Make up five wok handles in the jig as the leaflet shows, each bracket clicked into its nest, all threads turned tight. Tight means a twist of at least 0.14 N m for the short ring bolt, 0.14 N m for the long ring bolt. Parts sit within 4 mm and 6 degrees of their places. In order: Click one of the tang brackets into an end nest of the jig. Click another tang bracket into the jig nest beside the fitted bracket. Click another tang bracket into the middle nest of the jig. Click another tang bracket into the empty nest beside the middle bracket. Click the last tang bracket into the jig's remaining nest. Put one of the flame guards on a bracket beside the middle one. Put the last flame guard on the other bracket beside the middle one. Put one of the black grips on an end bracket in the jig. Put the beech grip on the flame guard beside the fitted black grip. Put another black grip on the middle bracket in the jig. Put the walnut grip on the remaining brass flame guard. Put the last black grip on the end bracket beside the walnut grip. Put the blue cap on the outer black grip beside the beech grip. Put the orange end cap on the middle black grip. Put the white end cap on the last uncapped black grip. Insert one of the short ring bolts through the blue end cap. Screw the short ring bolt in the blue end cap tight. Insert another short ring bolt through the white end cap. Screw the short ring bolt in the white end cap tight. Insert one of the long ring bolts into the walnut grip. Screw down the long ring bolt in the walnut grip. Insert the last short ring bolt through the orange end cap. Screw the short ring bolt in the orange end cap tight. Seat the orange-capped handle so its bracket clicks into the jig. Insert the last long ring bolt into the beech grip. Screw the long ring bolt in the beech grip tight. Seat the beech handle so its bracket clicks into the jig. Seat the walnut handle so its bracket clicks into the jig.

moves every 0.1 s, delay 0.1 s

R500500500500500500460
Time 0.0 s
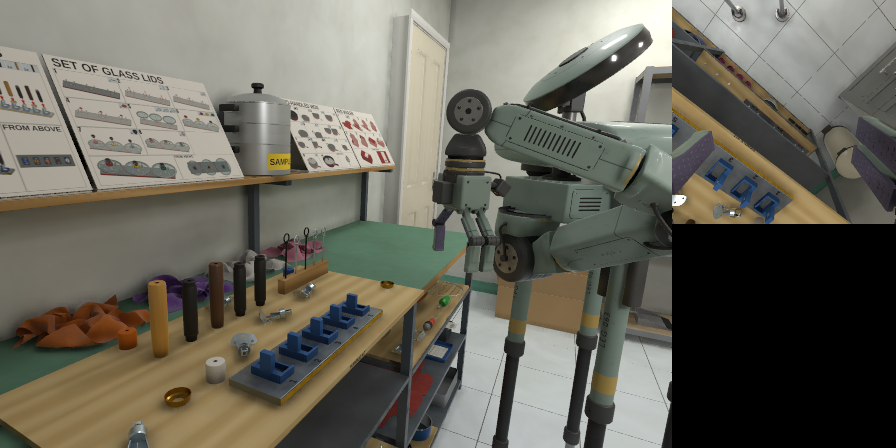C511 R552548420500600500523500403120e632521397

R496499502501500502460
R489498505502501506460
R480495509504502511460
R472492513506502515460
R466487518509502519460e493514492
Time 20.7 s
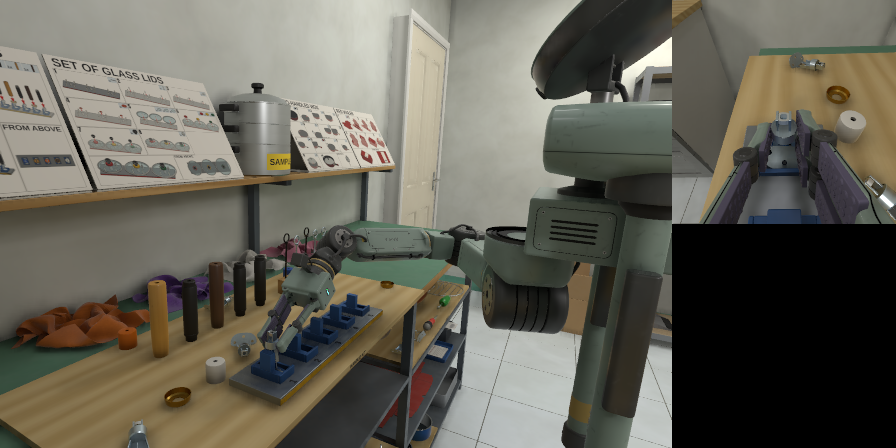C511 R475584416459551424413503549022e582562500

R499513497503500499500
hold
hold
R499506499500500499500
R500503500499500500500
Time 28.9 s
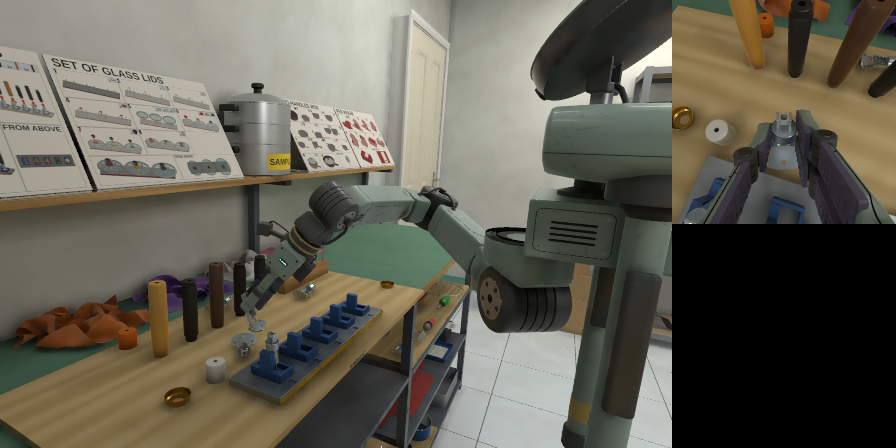C511 R462574438435576511517500599022e564540497

R521497509499470511500
R522498503498469509500
R521499498497469507500
R520500495497468506500
R520500493497468505500
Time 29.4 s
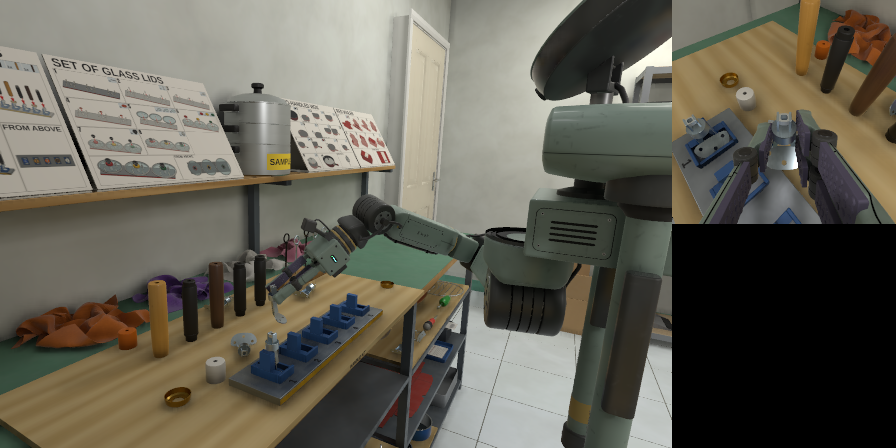C511 R475573442426560469462500592022e596570497

R520501492496468504500
R520502492496469503500
R517504492497473502500
R512508492497480500500
R506512492498488499500
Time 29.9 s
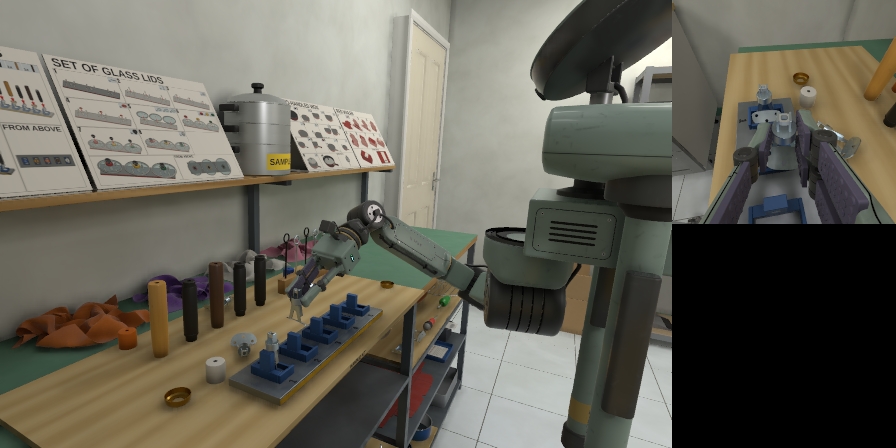C511 R485573439449551431419498558022e593589494

R502511494499494499500
R500507497
R499504499
hold
hold
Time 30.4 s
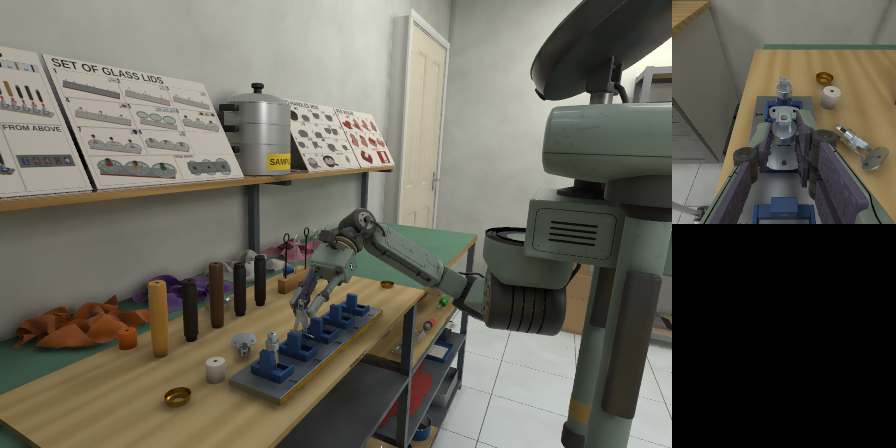C511 R487578436458550424413500549022e590593493

hold
R497505494
R495510489
R496513492
R499514497
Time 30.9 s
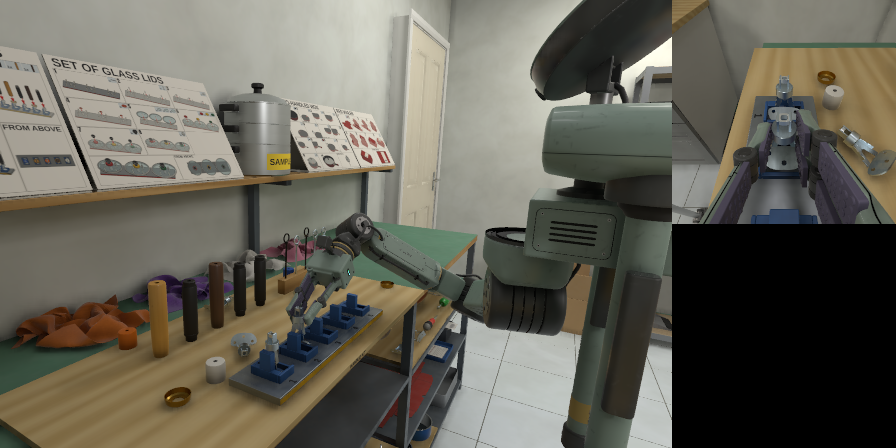C511 R485581433458550424413500549022e589594493

R500512499501500500500
R499511498502500500500
R499510497503500499500
R498512497504499497500
R498512496503499497500
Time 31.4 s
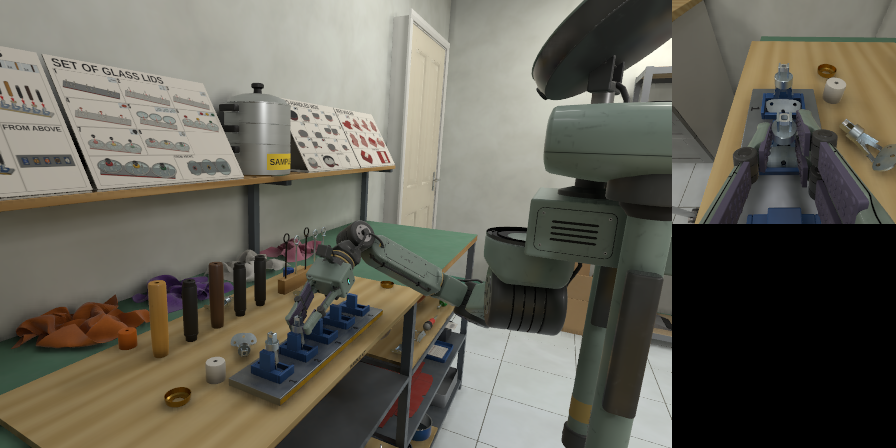C511 R485584433457551425413499549022e590596491

hold
hold
hold
R499506498501499500500
R500503499499499501500
R500500500
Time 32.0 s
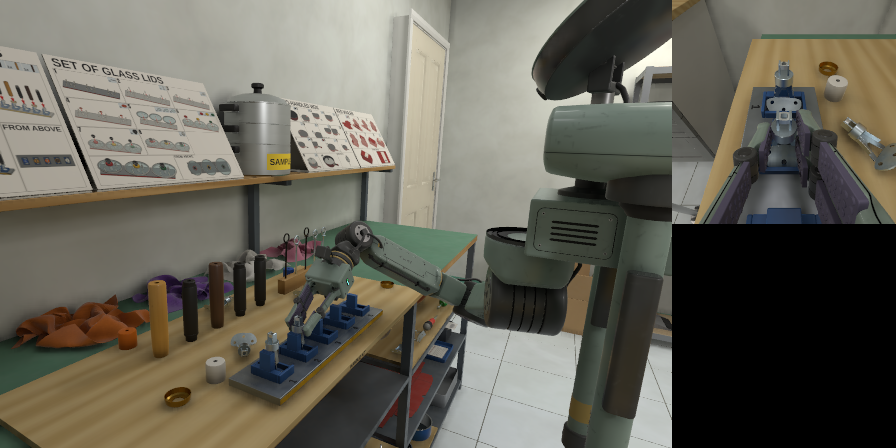C511 R485585433458551425413500549022e590596491

R500498500500500500500
R500497500
hold
hold
R501497500500500501524
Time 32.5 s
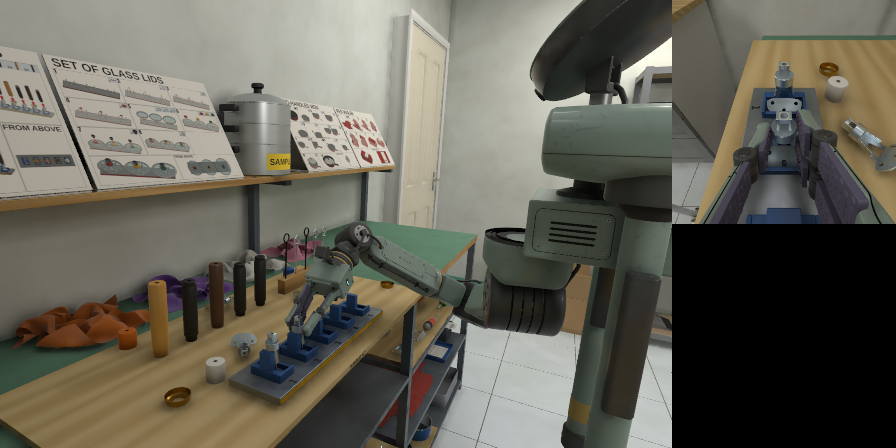C511 R485585433458551424413501549022e590597491

hold
hold
hold
hold
hold
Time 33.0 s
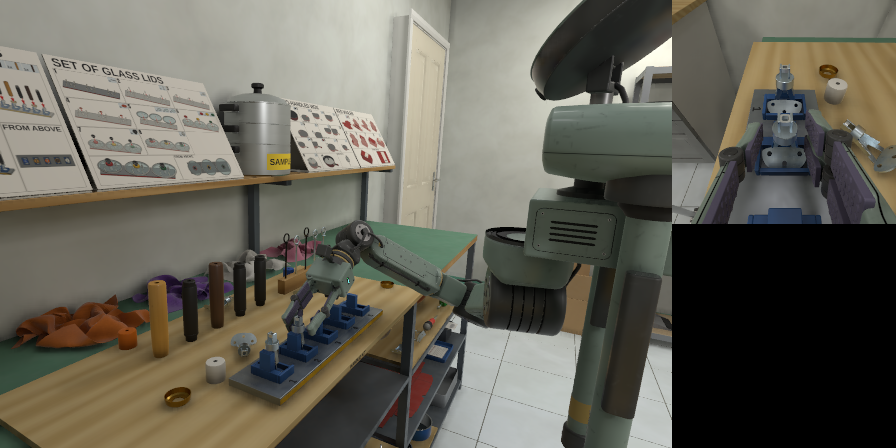C511 R485584433458550425413500549044e590596491

R501493502
R503480506
R501473507504497498500
R495472505512492494500
R488476500518489492500
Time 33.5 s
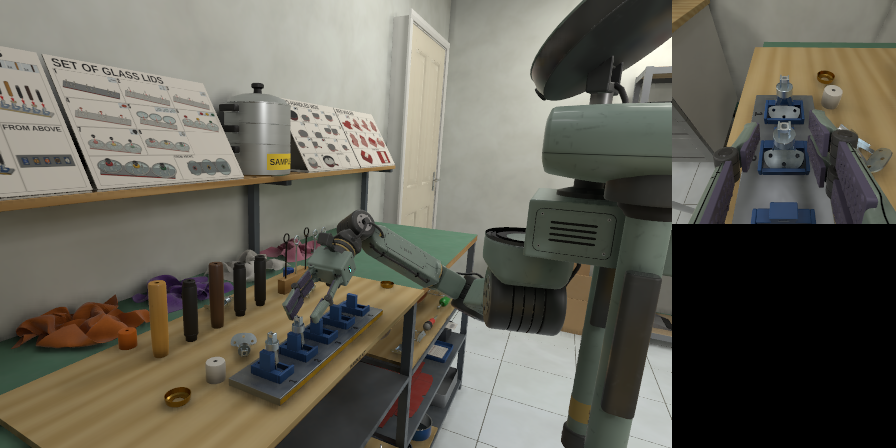C511 R486577435460552425412500547046e588590494

R484484497521487491500
R482491496523486492500
R482495495524486494500
R482500496524486495500
R482505496525486496500
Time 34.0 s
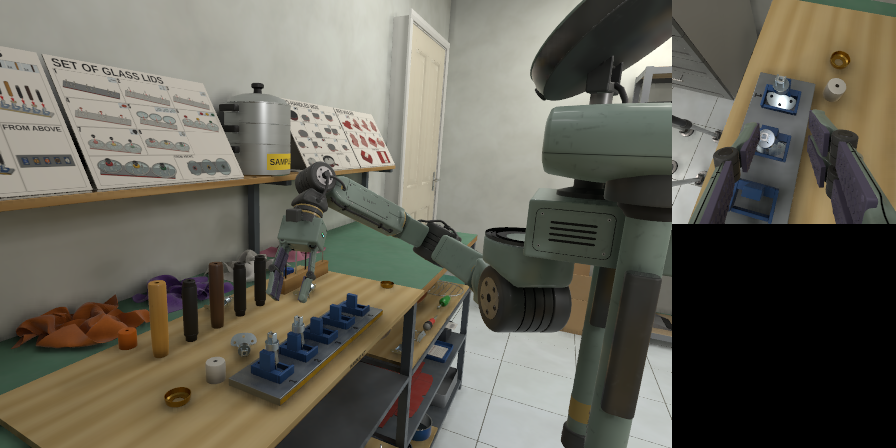C511 R478569434486583446403500524046e562557499

R481511496526486497500
R482514496525486499500
R481517496526486500500
R481521497526486502500
R481522497524486503500
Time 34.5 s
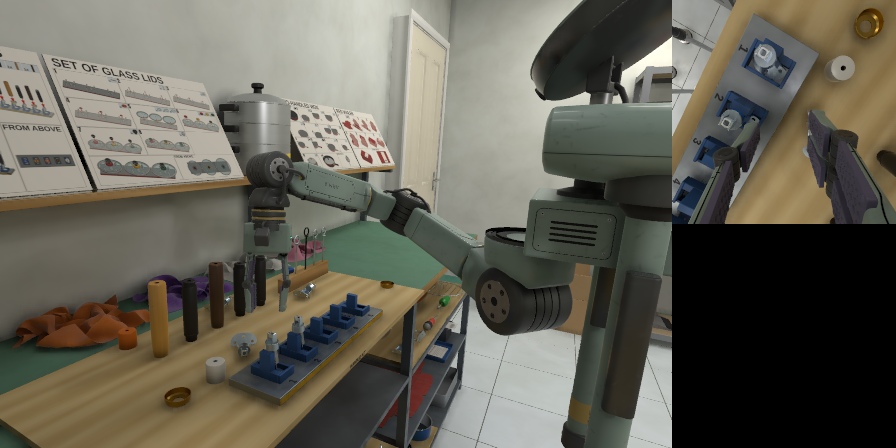C511 R467575432501599489400500497046e539538488

R483521497522487504500
R486518497519489505500
R490514498513492504500
R494509499507496502500
R497505499504498501500
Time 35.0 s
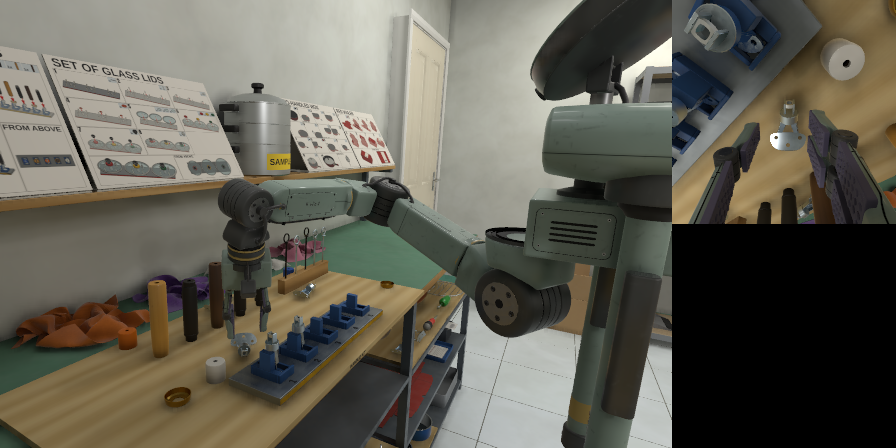C511 R459585431493596527403500474046e526531478

R499503500502499501500
R500501500501499501500
hold
hold
R498512504500502500500
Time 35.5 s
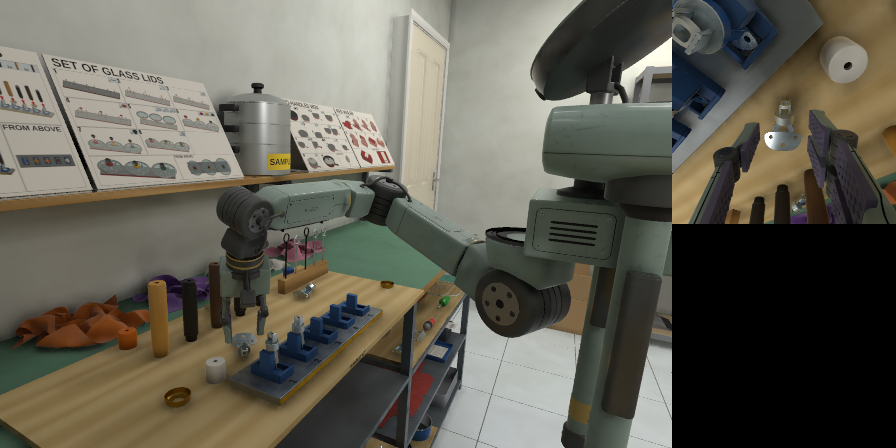C511 R458586431491595530404500473046e526530478

R497524507500504500500
R496527508
R498522507
R500511504500501500500
R500504501
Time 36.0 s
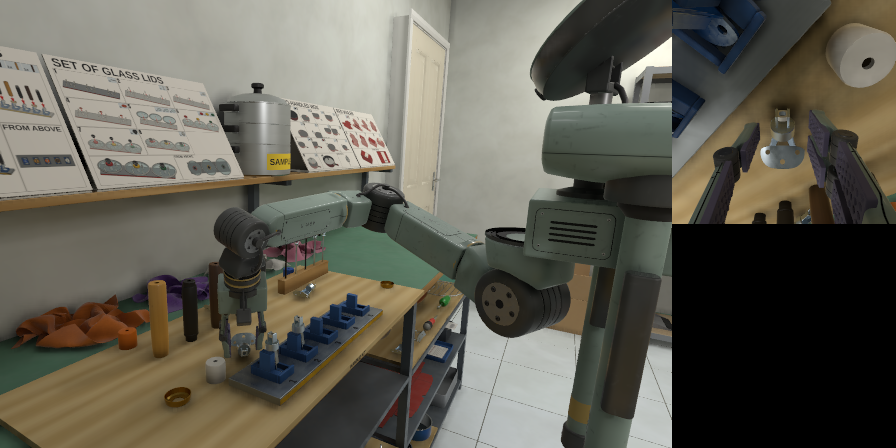C511 R457596434493595530403500476046e525535479

hold
hold
R500499500500500500460
R500499500500500500460
R500500500500500500460
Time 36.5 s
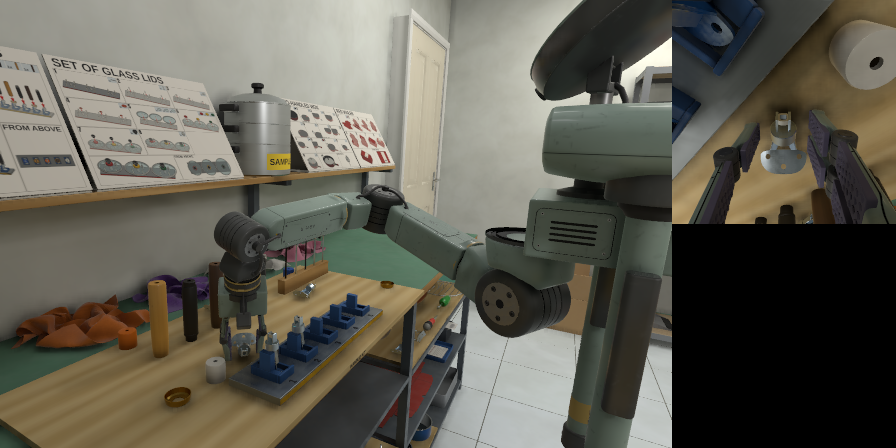C511 R457597434493595530403500477044e525535479

R500500500500500500460
R500500500500500500465
hold
hold
hold
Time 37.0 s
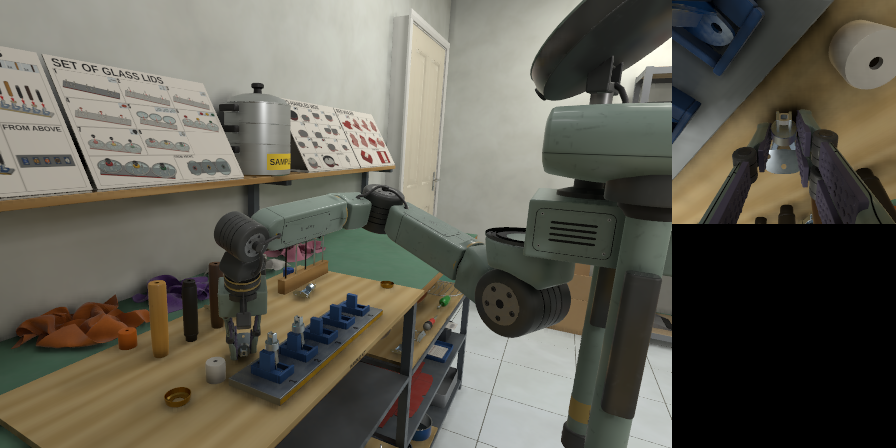C511 R457597434493595530403500477023e525535479

hold
hold
R500498500499500500500
R502487502497501500500
R504475506494503499500
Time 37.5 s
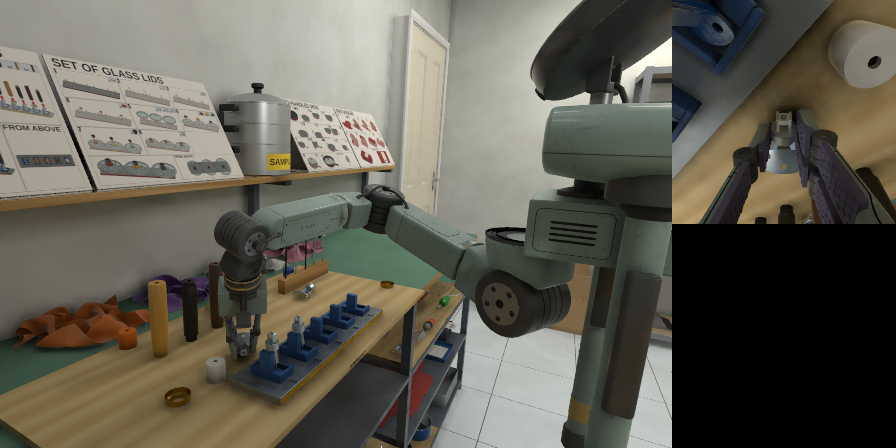C511 R457596434493595529403500477022e525535479

R510476514487507497500
R515483523479511496500
R518489527474513496500
R519490526473514497500
R520490523474513499500
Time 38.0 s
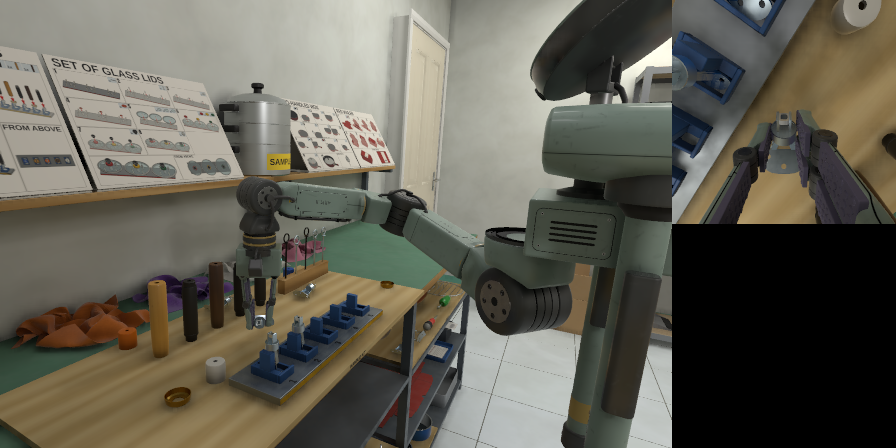C511 R464586444500600496400500495022e540539489

R521490521475513500500
R523490517475514501500
R525490513474514503500
R526490509475513505500
R528490506475512505500
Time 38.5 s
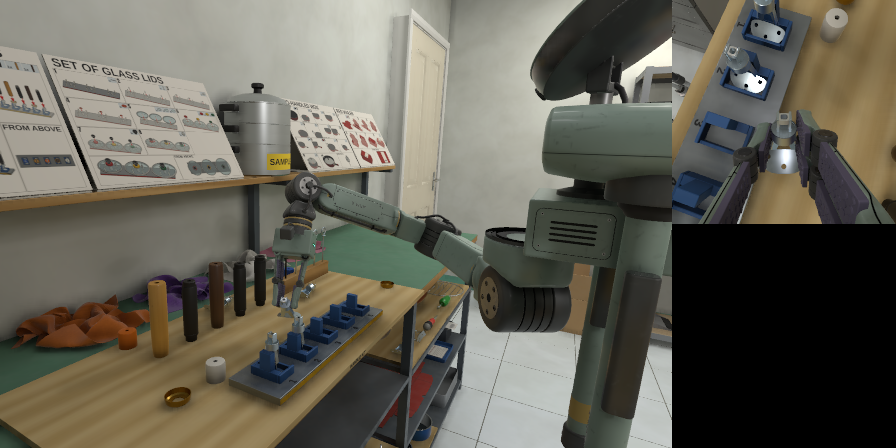C511 R477580454489586451402499521022e564557499

R530489503475512506500
R530489501476512507500
R529491500478512508500
R526493499480511508500
R517500497486507506500
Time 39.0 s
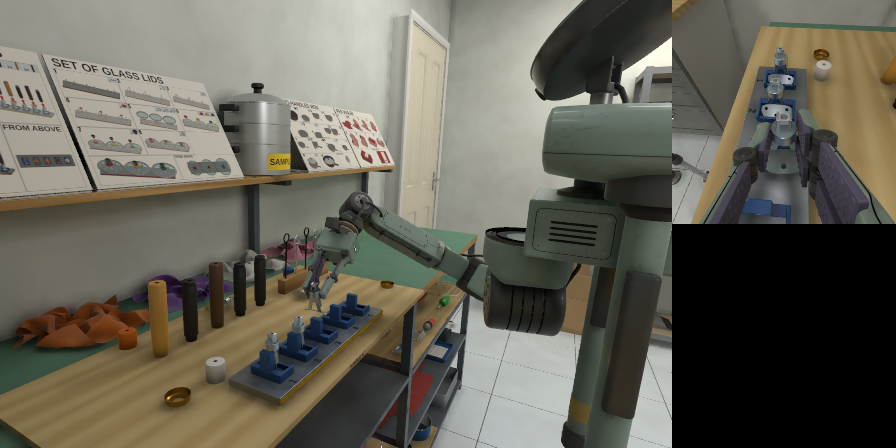C511 R493575455463555425410499544022e592582496

R508508496492503504500
R502509497497501501500
R500506498
hold
hold
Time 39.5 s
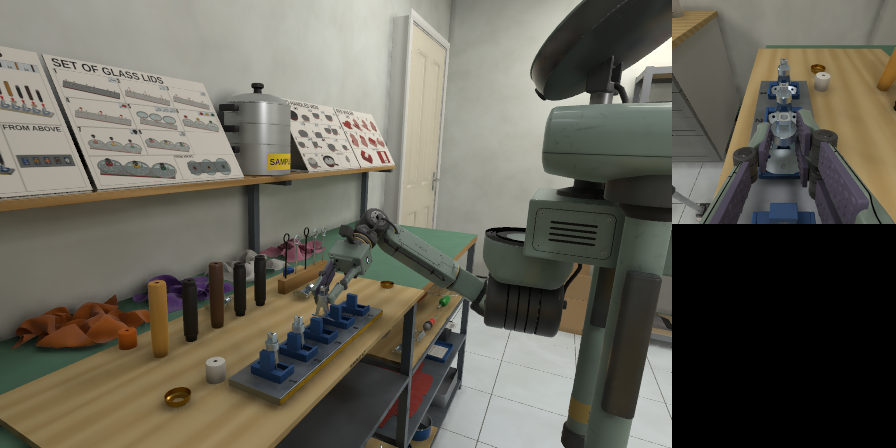C511 R496577453456544422413500549022e601594490

R499501500
hold
hold
hold
R498505495
R496511491
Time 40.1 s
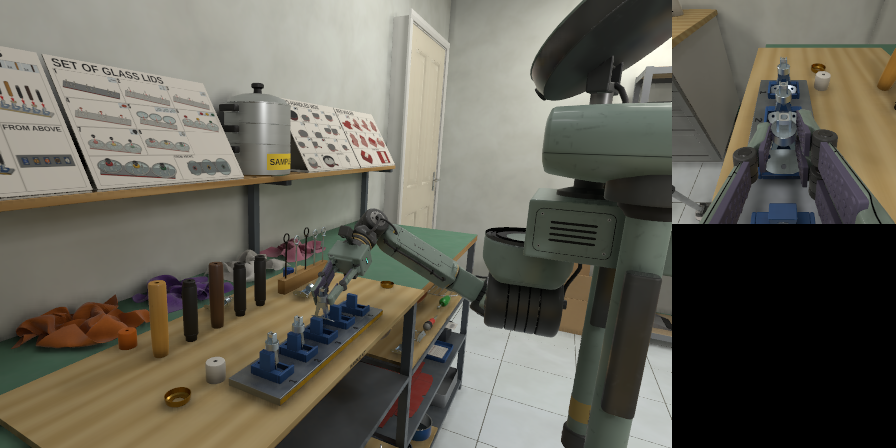C511 R496578453456545422413500549022e601594490

R497514493
R499514497
R500511499501500500500
R499509499
R499509498502500499500
